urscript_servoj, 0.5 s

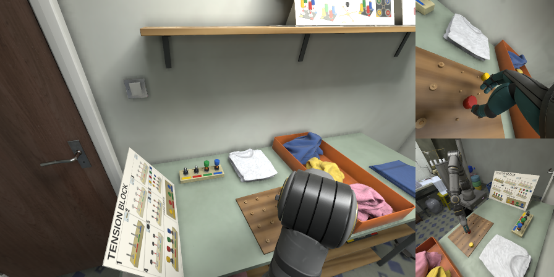R joints 31 14 -20 123 66 16 -76, 369 -301 868, 0 0 -100, 84 -55 0, 37, tips 13 15 104, 20 64 105, 5 64 106. Torso joints 491. Base. Camera 25 134 1483, 80 -22 -56, -27 -96 0
servoj([0.5376, 0.2490, -0.3553, 2.1549, 1.1491, 0.2741, -1.3246])
rq_move(138)
set_thumb([0.013, 0.015, 0.104])
set_index([0.020, 0.064, 0.105])
set_middle([0.005, 0.064, 0.106])
set_torso([0.491])
set_base([0.000, 0.000, 0.0000])

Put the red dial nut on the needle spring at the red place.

servoj([0.6574, 0.3317, -0.2309, 2.1628, 1.4961, 0.2373, -1.6851])
rq_move(139)
set_middle([0.005, 0.065, 0.106])
set_base([0.000, 0.000, 0.0001])
